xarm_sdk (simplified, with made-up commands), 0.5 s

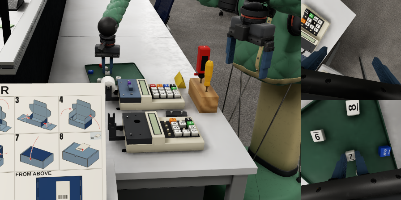R 661 -408 25, 0 0 -100, 84 -54 0, 21. L 716 465 354, 0 0 -100, 0 100 0, 110. Base. Camera 1479 1145 711, -51 -74 -43, -84 55 5
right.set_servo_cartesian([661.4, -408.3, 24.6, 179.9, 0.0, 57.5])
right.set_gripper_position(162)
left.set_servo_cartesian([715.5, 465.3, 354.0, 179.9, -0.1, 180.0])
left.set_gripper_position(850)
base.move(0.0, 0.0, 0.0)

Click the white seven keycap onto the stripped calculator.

right.set_servo_cartesian([663.6, -392.5, 83.8, 180.0, 0.0, 52.3])
right.set_gripper_position(0)
left.set_servo_cartesian([715.2, 464.8, 354.4, 179.9, 0.0, 180.0])
